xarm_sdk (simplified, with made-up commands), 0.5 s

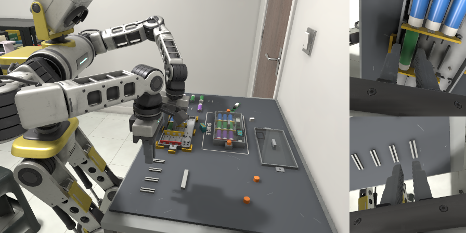R 360 -309 120, 0 0 -100, -17 -98 -1, 15. L 407 12 40, -12 2 -99, 98 -17 -12, 22. Base. Camera 421 -857 516, 0 89 -45, 100 0 1
right.set_servo_cartesian([360.2, -309.4, 119.9, -179.7, 0.0, -10.0])
right.set_gripper_position(114)
left.set_servo_cartesian([407.3, 12.3, 39.7, -173.2, 0.2, 80.0])
left.set_gripper_position(170)
base.move(0.0, 0.0, 0.0)

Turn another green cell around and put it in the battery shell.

right.set_servo_cartesian([360.0, -309.4, 120.0, -179.7, -0.1, -10.0])
left.set_servo_cartesian([429.7, 69.3, 86.4, -174.4, 0.0, 80.0])
left.set_gripper_position(247)
base.move(-0.2, 0.0, 0.0)
